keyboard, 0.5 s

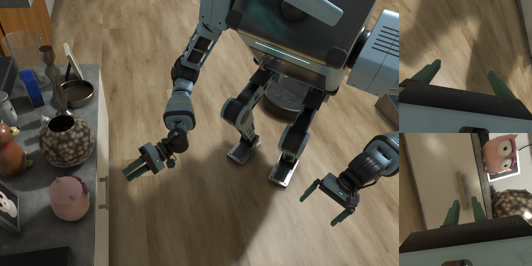R -174 896 663, -78 26 -57, -28 -96 -6, 28. L 455 884 548, -39 91 -15, -80 -26 54, 110. Camera 1214, 6 71 70, 100 -8 0

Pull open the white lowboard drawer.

R> f12 L> f13 w1 k1
